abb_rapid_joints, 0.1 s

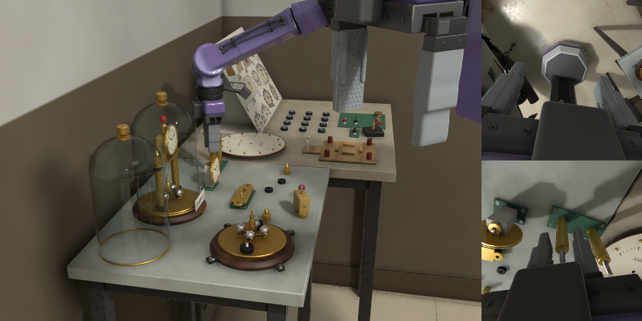R joints 92 90 59 61 -53 -76 -2, 339 -724 76, 0 0 -100, -16 -99 0, 29. L joints 142 19 46 82 -9 -99 69, 531 125 414, 0 0 -100, 0 -100 0, 94. Torso joints 820. Base. Camera 836 473 551, -40 -84 -37, -90 44 -2
T_ROB_R: MoveAbsJ [91.8,90.0,58.8,61.1,-53.5,-76.0,-1.9], vmax, fine, tool0;
T_ROB_R: g_MoveTo 29.3;
T_ROB_L: MoveAbsJ [142.0,19.2,46.0,81.6,-8.6,-99.1,69.4], vmax, fine, tool0;
T_ROB_L: g_MoveTo 94.0;
Set_torso [820.1];
Set_base [0.0,0.0,0.0];

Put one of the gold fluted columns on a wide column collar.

T_ROB_R: MoveAbsJ [91.7,89.9,58.7,61.0,-53.4,-75.9,-2.1], vmax, fine, tool0;
T_ROB_R: g_MoveTo 0.3;
T_ROB_L: MoveAbsJ [141.9,19.2,46.0,81.6,-8.5,-99.1,69.4], vmax, fine, tool0;
Set_base [0.1,0.0,0.0];
